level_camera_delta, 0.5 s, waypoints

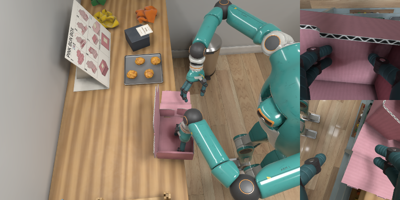R 156 1060 701, -3 92 -40, -90 -20 -39, 81, tips 0 -49 146, 12 48 146, -12 48 147. L 72 1094 478, -18 98 3, -2 2 -100, 59, tips 0 39 146, 12 -37 146, -12 -38 147. Base. Camera 1115, -5 84 54, 100 5 0

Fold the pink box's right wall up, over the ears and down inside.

R519519557472518502501t500500500i500500500m500500500 L500516499497499500518t500504499i500472500m500500500
